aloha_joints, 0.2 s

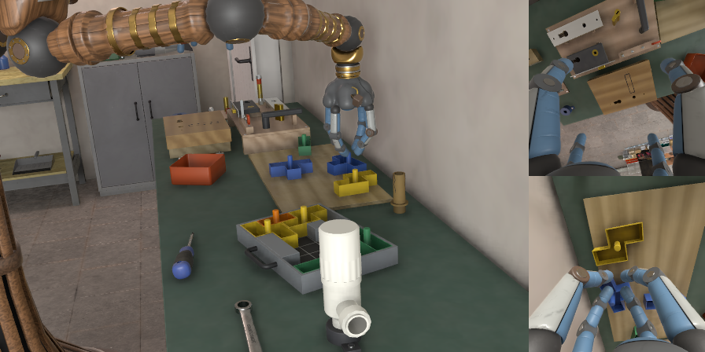R joints 60 97 -104 85 99 -76 -80, 734 -479 98, 0 2 -100, -23 97 2, 26, tips 0 -23 179, 23 0 179, 0 23 179, -23 0 179. L joints 36 105 -84 85 105 -97 141, 747 170 325, 0 0 -100, 0 -100 0, 195, tips 0 110 179, 110 0 179, 0 -110 179, -110 0 179. Torso joints 308. Base. Camera -315 -1627 551, 53 78 -31, 81 -58 -8
[0.633, 1.835, -1.458, 1.489, 1.824, -1.701, 2.459, 1.00, 0.000, 0.110, 0.179, 0.110, 0.000, 0.179, 0.000, -0.110, 0.179, -0.110, 0.000, 0.179, 1.043, 1.694, -1.810, 1.480, 1.733, -1.330, -1.397, 0.13, 0.000, -0.023, 0.179, 0.023, 0.000, 0.179, 0.000, 0.023, 0.179, -0.023, 0.000, 0.179, 0.308, 0.000, 0.000, 0.000]

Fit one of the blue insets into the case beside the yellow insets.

[0.633, 1.836, -1.457, 1.489, 1.825, -1.701, 2.460, 1.00, 0.000, 0.110, 0.179, 0.110, 0.000, 0.179, 0.000, -0.110, 0.179, -0.110, 0.000, 0.179, 0.953, 1.678, -1.797, 1.420, 1.718, -1.351, -1.388, 0.13, 0.000, -0.023, 0.179, 0.023, 0.000, 0.178, 0.000, 0.023, 0.179, -0.023, 0.000, 0.179, 0.308, 0.000, 0.000, 0.000]
